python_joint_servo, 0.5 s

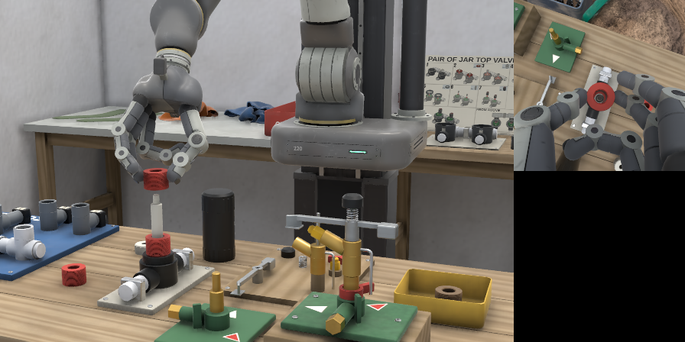R joints 0 11 -24 126 49 31 -4, 585 -132 201, 54 10 -84, 23 -97 3, 33, tips 0 -28 176, 30 32 178, 0 29 180, -30 -25 119. Torso joints 777. Camera 1680 459 456, -91 -35 -21, -36 93 -1
arm.servo_j([0.008, 0.190, -0.426, 2.195, 0.861, 0.545, -0.062])
arm.gripper.move(0.033)
arm.move_thumb(0.000, -0.028, 0.176)
arm.move_index(0.030, 0.032, 0.178)
arm.move_middle(0.000, 0.029, 0.180)
arm.move_ring(-0.030, -0.025, 0.119)
torso.move(0.777)

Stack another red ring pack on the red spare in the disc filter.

arm.servo_j([0.032, 0.209, -0.409, 2.205, 0.928, 0.535, -0.132])
arm.gripper.move(0.019)
arm.move_thumb(0.000, -0.017, 0.173)
arm.move_index(0.030, 0.033, 0.179)
arm.move_middle(0.000, 0.015, 0.177)
